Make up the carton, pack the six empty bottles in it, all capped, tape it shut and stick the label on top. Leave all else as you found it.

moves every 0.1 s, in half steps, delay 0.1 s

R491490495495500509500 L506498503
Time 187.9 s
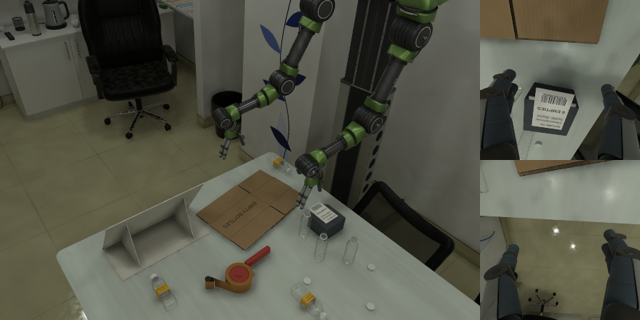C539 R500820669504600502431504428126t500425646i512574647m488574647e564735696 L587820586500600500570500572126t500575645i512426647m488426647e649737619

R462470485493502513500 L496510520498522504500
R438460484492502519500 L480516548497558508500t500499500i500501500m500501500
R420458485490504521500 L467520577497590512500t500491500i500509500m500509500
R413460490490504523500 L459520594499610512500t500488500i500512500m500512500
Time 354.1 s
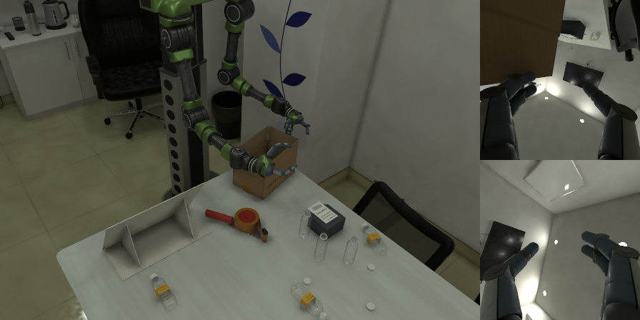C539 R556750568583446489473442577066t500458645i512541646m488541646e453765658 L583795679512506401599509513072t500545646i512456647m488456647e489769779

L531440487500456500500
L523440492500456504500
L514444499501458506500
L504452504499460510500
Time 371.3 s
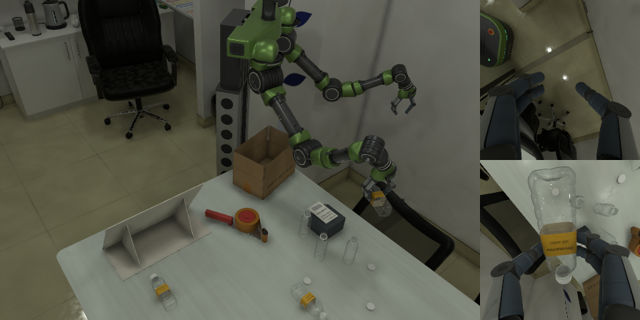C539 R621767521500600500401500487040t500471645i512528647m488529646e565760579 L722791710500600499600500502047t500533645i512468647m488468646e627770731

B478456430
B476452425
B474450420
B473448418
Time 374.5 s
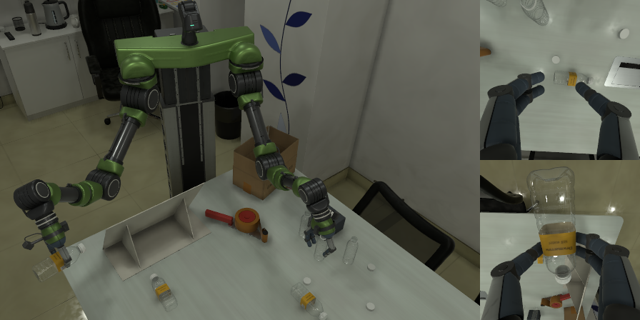C539 R367767453500600500430500571040t500470645i512528646m488528646e379760533 L579791489500600500563500422047t500533645i512468647m488468646e538769577

hold
hold
hold
L500538500
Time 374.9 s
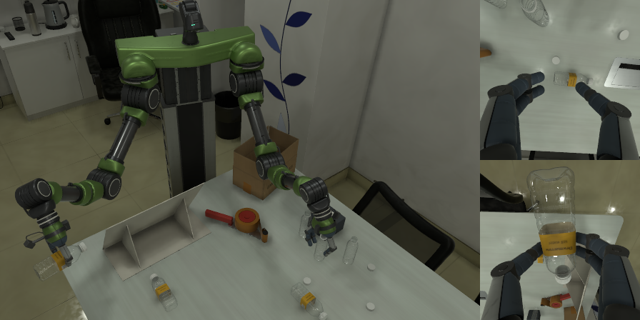C539 R368767453500600500430500571040t500470645i512528646m488528646e380760533 L579791489500600500563500422047t500533645i512468647m488468646e538769577

L500576500500498500500
L498612502
L498620500
L496622502
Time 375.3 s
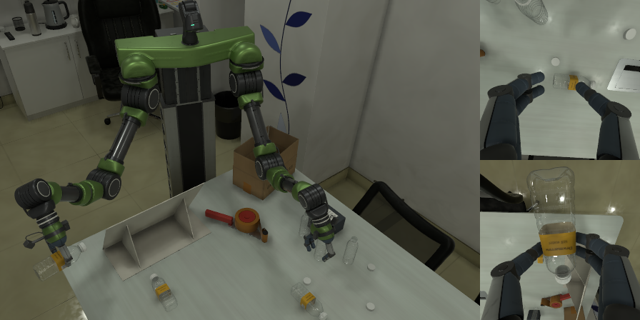C539 R368767453500600500430500571040t500470645i512528646m488528646e380760533 L579803488500600500564500423047t500533645i512468647m488468646e536773580

L496614504
L497582506
L498544504
hold
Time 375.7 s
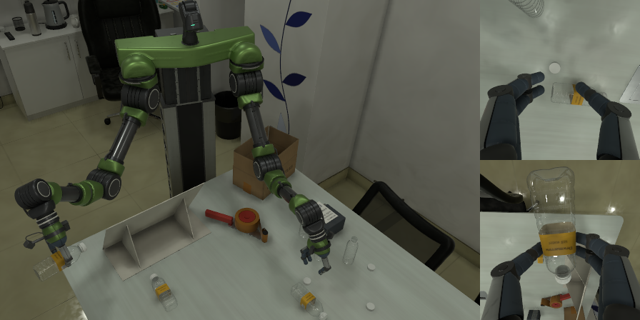C539 R368767453500600500430500571040t500470645i512528646m488528646e380760533 L578820489500600500564500423047t500533645i512468647m488468646e535776582

hold
hold
hold
L493536511
L487574515t500496500i500504500m500504500
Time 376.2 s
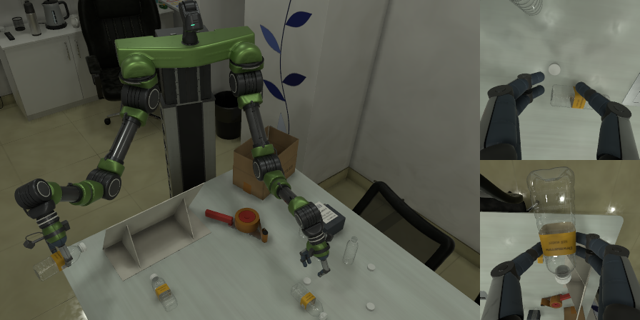C539 R368767453500600500430500571040t500470645i512528646m488528646e380760533 L578821488500600500564500423047t500533645i512468647m488468646e535776583

L484608518t500495500i500505500m500505500
L489612513i500505500
L493588509t500495500i500505500m500505500
L499558506t500495500i500505500m500505500
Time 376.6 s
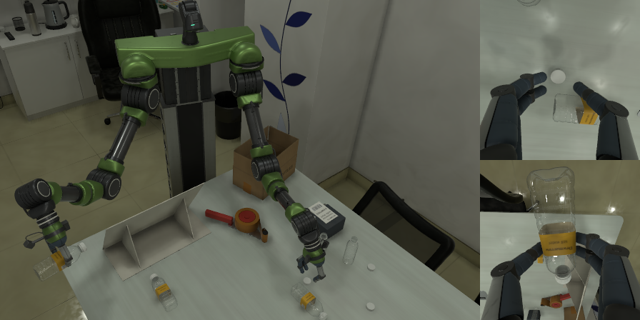C539 R368767453500600500430500571040t500470645i512528646m488528646e380760533 L576837491500600500564500423038t500529645i512473647m488473646e533779585

Li500505500m500505500
Lt500496500i500505500m500505500
Lt500496500i500505500m500505500
L500498502t500496500i500505500m500505500
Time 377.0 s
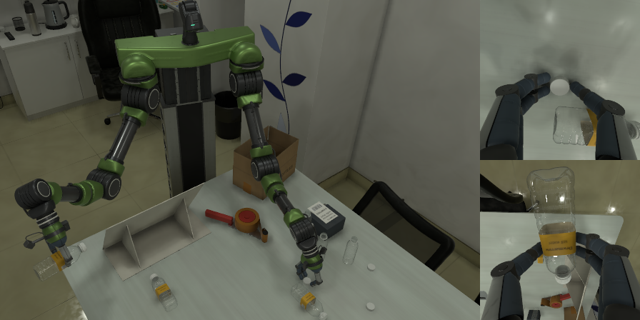C539 R368767453500600500430500571040t500470645i512528646m488528646e380760533 L576842491500600500564500423027t500523645i512479647m488479647e533779585

Lt500501500i500505500m500499500
Lt500501500i500505500m500499500
Li500505500
Li500505500
